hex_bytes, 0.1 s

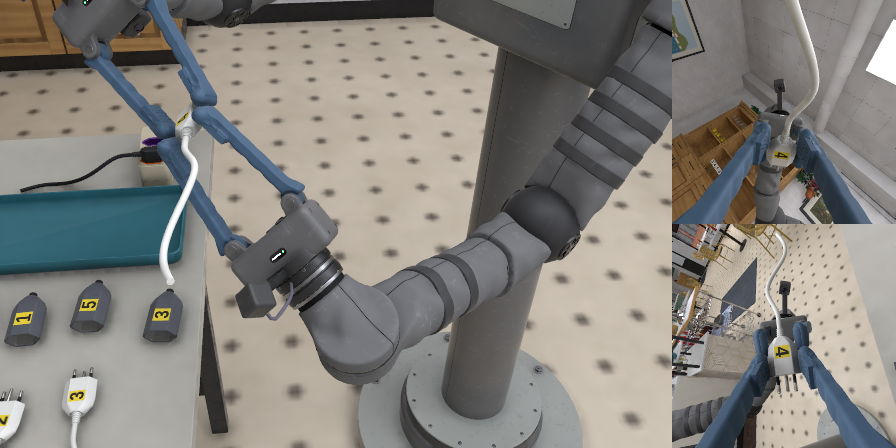R -151 352 595, 59 53 -60, -74 65 -16, 34. L -137 360 557, -64 -62 46, 74 -65 16, 32. Camera 658, 0 64 77, 100 0 0

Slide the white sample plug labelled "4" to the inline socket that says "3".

800800800800800800873800800800800800800FF5
